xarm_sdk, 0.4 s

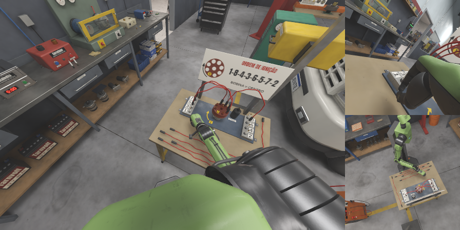R 478 -284 85, 37 -5 -93, 92 -12 37, 0, tips 16 39 122, 17 55 123, 6 44 72, -10 40 64. Base. Head -18 56. Camera 117 -23 799, 53 -17 -83, -31 -95 0
arm.set_servo_cartesian([477.9, -284.4, 84.8, 158.1, 0.1, 82.7])
arm.set_gripper_position(0)
arm.move_thumb(16.2, 39.2, 121.5)
arm.move_index(17.0, 55.0, 122.7)
arm.move_middle(6.1, 43.6, 72.5)
arm.move_ring(-10.3, 40.2, 64.4)
base.move(0.0, 0.0, 0.0)
head.move(-18.1, 56.0)

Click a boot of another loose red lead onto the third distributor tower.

arm.set_servo_cartesian([453.2, -243.5, 62.7, 164.8, -22.0, 67.7])
arm.set_gripper_position(81)
arm.move_thumb(15.4, 29.4, 123.9)
arm.move_index(15.3, 64.1, 125.1)
arm.move_middle(6.2, 43.4, 74.0)
arm.move_ring(-10.0, 40.4, 65.9)
base.move(0.1, 0.0, 0.0)
